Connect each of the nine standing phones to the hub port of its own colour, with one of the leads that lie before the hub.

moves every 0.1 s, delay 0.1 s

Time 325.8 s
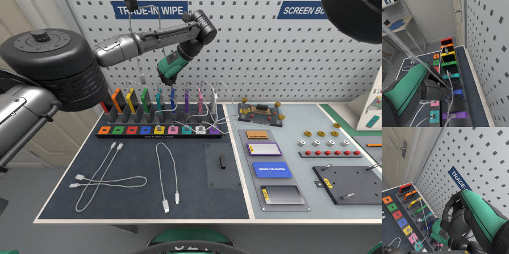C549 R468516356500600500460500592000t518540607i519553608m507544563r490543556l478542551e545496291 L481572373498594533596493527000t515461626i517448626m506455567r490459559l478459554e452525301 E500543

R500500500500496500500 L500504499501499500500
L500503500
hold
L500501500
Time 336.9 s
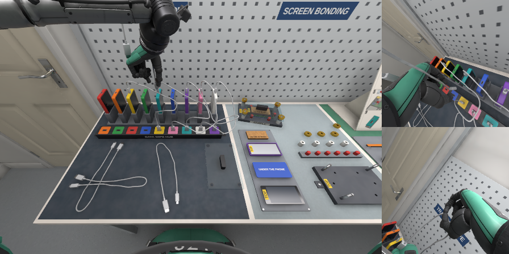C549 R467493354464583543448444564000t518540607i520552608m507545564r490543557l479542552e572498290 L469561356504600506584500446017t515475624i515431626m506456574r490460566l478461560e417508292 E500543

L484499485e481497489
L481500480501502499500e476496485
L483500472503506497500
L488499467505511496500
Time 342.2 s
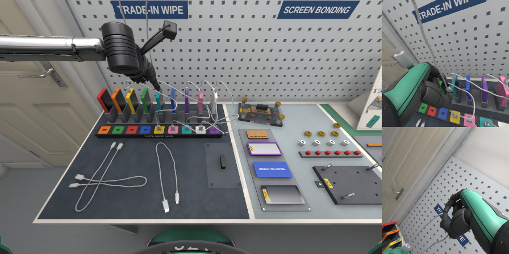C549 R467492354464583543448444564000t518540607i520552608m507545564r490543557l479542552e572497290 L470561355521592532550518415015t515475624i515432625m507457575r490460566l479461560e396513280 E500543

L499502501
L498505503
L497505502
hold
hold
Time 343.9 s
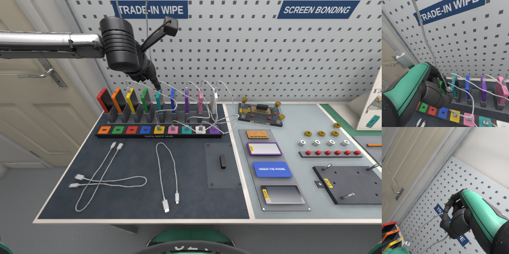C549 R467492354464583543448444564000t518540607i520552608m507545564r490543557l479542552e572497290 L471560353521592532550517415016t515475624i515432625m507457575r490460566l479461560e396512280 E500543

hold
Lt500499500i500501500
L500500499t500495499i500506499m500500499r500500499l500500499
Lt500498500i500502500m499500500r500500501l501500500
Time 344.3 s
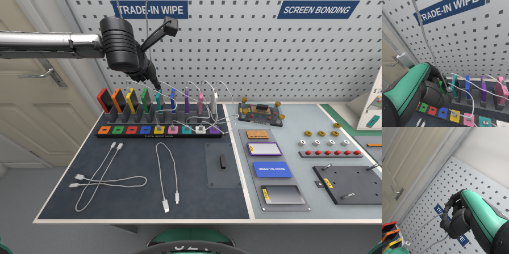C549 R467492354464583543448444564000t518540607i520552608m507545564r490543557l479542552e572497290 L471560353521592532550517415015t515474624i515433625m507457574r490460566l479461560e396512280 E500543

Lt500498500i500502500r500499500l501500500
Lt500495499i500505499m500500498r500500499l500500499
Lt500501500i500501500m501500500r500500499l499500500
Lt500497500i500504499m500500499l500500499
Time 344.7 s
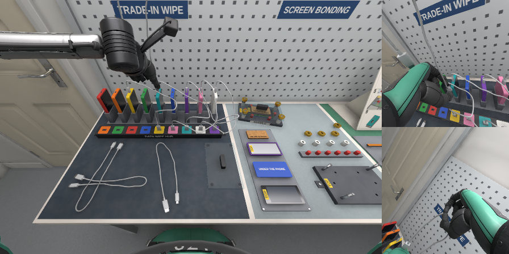C549 R467492354464583543448444564000t518540607i520552608m507545564r490543557l479542552e572497290 L471560353521592532550518415007t515470623i515438625m506457573r490460565l479461559e396512280 E500543

Lt500501501i500500501m500500501r500500501l500500501
Lt500497501i500503501
Lt500497501i500503501
Lt500495500i501506500
Lt500494500i501507500
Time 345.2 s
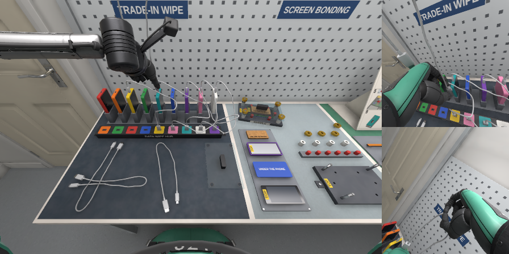C549 R467492354464583543448444564000t518540607i520552608m507545564r490543557l479542552e572497290 L471560353521592532550517415004t515468625i516441626m506457574r490460566l478461560e396512280 E500543

Lt500494500i501507500
Lt500495500i501506499
Lt500495499i501507498
Lt499494500i500504499
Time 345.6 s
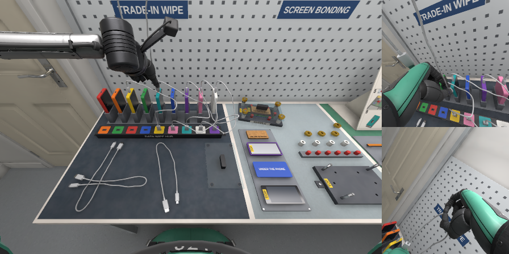C549 R467492354464583543448444564000t518540607i520552608m507545564r490543557l479542552e572497290 L471560353521592532550517415000t515462625i517447626m506457574r490460566l478461560e396512280 E500543

Lt500496499
Lt500492497i501509497m500500498r500500498l501500498
Lm500500497r500500497
Li501508498m500500497r500500497l501500497
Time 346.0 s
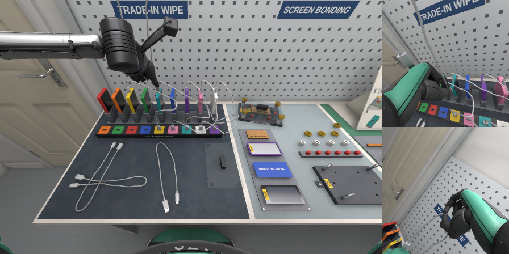C549 R467492354464583543448444564000t518540607i520552608m507545564r490543557l479542552e572497290 L471560353521592532550517415000t516460625i517448626m506457573r490460565l479461559e396512280 E500543

Lt500493498m500500497r500500497
Lm500500497r500500497l500500498
Lm500500497l500499498
Lt500490498i501506498m500499498r500499498
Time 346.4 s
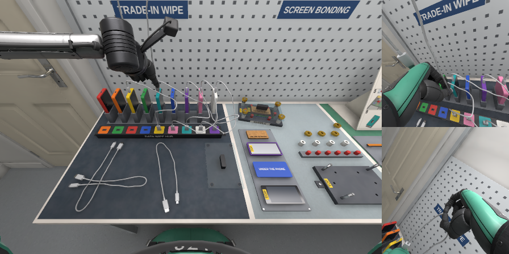C549 R467492354464583543448444564000t518540607i520552608m507545564r490543557l479542552e572497290 L471560353521592532550517415000t516462625i517450625m506457569r490460561l479461556e396512280 E500543

R496501504498502499500 Li501507498l500499498
R489502510495504497500 Lt500489497m500500499r500499498
R480504516491506494500 L500500501500498500500m500500499
R474506520488508492500 L500500502499496499500i502509497
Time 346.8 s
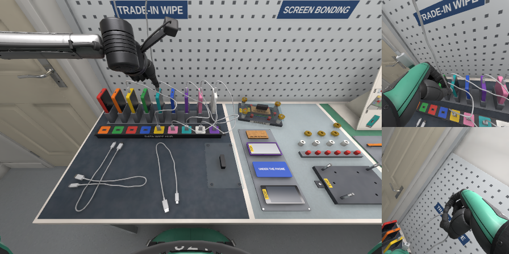C549 R465493357468585541449448568000t518540607i520552608m507545564r490543557l479542552e568497290 L471560353521592532551518416000t515460625i516448626m506456567r490459559l478460554e395512280 E500543

R477511518486509491500 L501500504499494499500i502510497m500500499r500499499l500500499
R486517512486509491500 L502499506499492499500t500490497m500500499e511495508
R499522503486510492500 L504499507498489499500m500500499l500499499e517492511
R511526496486510492500 L506499508498486499500r499500499
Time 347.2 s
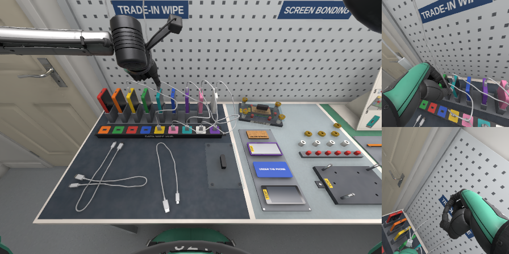C549 R458499362482595525453469582000t518540607i520552608m507545564r490543557l479542552e548495290 L472560355520593532559515420000t516461625i517448626m507456566r490458558l478459553e399511282 E500543

R516528492487509492500 L507499509497484498500t500489496i501510496m500499499
R516527492488508493500e501500500 L506500511497482498500t500488496r500499499
R513524493490507494500 L505501513497481498500i501511496m500500499l500500499
R511519493491506494500 L505503512497481498500t500486496i502511496m500500499r500499499
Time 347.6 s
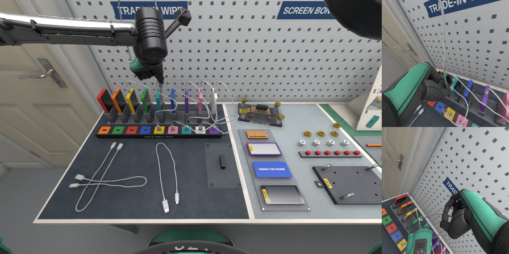C549 R464510359494599509462489592000t518540607i520552608m507545564r490543557l479542552e544495290 L474560359514593532576511436000t515462625i517449625m506455565r490457557l478459552e408510288 E500543

R509515494493504495500 L506505512497481498500
R506510496495503497500 L506506512498481498500m500500499
R504506498 L506507512498481498500m500500499r500500499
L506507512497481497500t501485496i502512496e531504511
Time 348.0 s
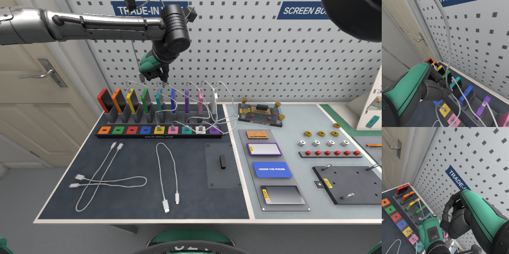C549 R467516356500600501467499594000t518540607i520552608m507545564r490543557l479542552e544496291 L476563364509594532591506458000t515461626i517449625m507455564r490457557l478459552e420511294 E500543

L506508512497481497500
L506508512498481498500t501485495i502513495
L506508512498482498500t501485494i503515494
L506507511497483498500
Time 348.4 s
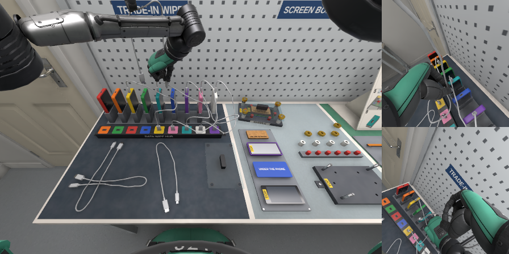C549 R468516356500600501467499594000t518540607i520552608m507545564r490543557l479542552e544496291 L478566369504596529599501484000t515459625i517447626m507455563r490457556l478459551e433514298 E500543

L505506510498484498500i501516494
L504506509498486498500t498485495
L503505508499489498500
L503503506499491499500
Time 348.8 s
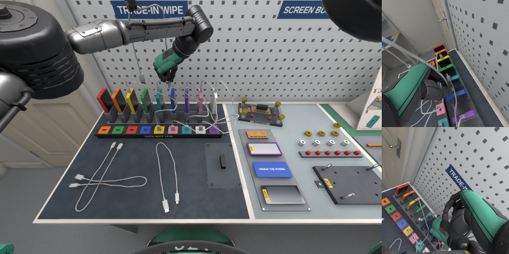C549 R467516356500600501467499594000t518540607i520552608m507545564r490543557l479542552e544496291 L480569373501597526600498505000t517460625i521449626m507455563r490457556l478459551e445519300 E500543

L503503504499493499500
R500500500499500500500 L502502503499495499500
L500501502500497500500
L500500501
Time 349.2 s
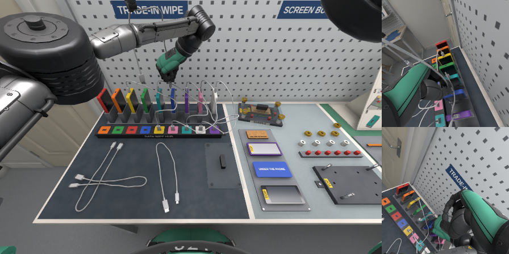C549 R467516356500600500467500594000t518540607i520552608m507545564r490543557l479542552e544496291 L481570374500597524599497514000t517460625i521449626m507455563r490457556l478459551e452521301 E500543

R500499499
hold
hold
hold
R500500500501494500500t500506497 L500500499500497499500
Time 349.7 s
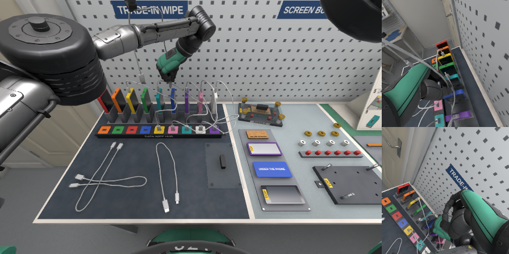C549 R468516356500600500467500594000t518540607i520552608m507545564r490543557l479542552e544496291 L481570374499597525599497515000t517460625i521449626m507455563r490457556l478459551e453522300 E500543

R500500500501488500500t500507496i500494496r500500499 L501500499500494498500
R500499500500484500500m500500499l500500499 L502501499501491497500
R500499500500484500500 L503501498501489497500
R500499501500484500500 L502501498501488497500
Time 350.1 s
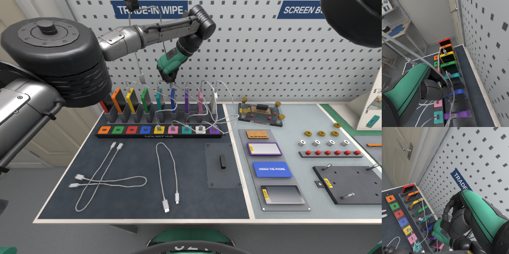C549 R467516356500600500451500587000t518540607i519553608m507545564r490543557l478542551e546498292 L481571374500597525597494524000t517460625i521449626m507455563r490457556l478459551e455522300 E500543

R500500500500484500500 L502501498501488497500
R500499500500484500500 L501502498501490497500
R500500500500484500500 L501503498501493497500
R500500500500485500500 L501504499
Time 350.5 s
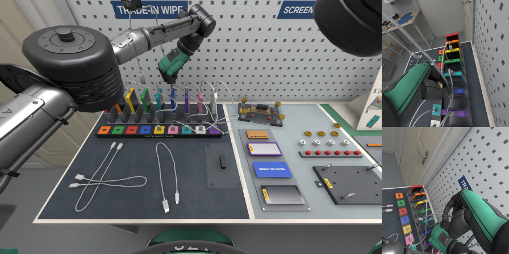C549 R467516356500600500433500574000t518540607i519553608m507544563r490543556l478542551e547500293 L482572373500597526592490538000t517460625i521449626m507455563r490457556l478459551e460524300 E500543

R500500500500486500500e498502501 L500505500
R500499500500491500500
R500499500500496501500 L500501500
hold
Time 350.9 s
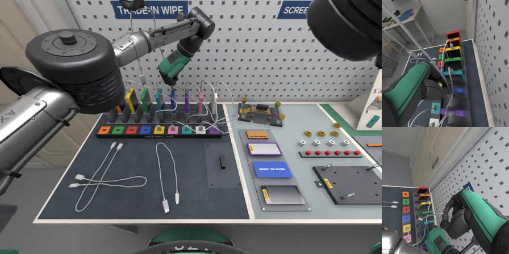C549 R467516356500600500422500562000t518540607i519553608m507544563r490543556l478542551e546502294 L482573373500596526591489540000t517460625i521449626m507455563r490457556l478459551e460525300 E500543

R500500499500500500500
hold
hold
hold
R500499500
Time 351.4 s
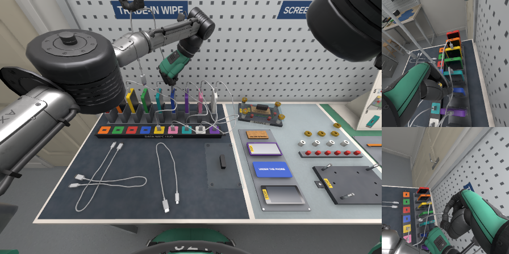C549 R467516356500600500422500562000t518540607i519553608m507544563r490543556l478542551e546502294 L482573373500596526591489540000t517460625i521449626m507455563r490457556l478459551e460525300 E500543

hold
hold
hold
R500500499500494500500 L499500499
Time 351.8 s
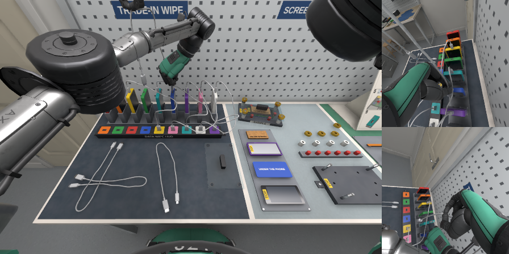C549 R467516356500600500422500562000t518540607i519553608m507544563r490543556l478542551e546502294 L482573373500596526591489540000t517460625i521449626m507455563r490457556l478459551e460525300 E500543

R500500500500489500500 L499500499499500499500
R500500500500486500500e493499499 L499501499
R499500500500486500500 L500503500
R500500500500486500500e491496496 L500503500
